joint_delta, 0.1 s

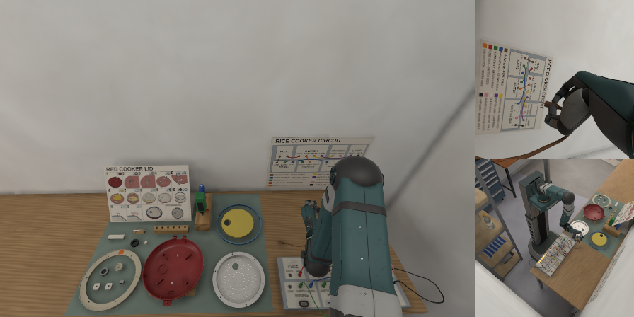R joints 7 61 130 -105 -55, 574 -78 301, 76 -58 -28, 64 59 50, 1, tips 18 33 107, 19 54 109, 7 45 64. Torso joints 856. Base. Camera 24 181 1015, 74 8 -66, 10 -99 0

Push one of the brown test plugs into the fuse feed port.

R501530533518487499t502520487i505480483m500500500 B500500500
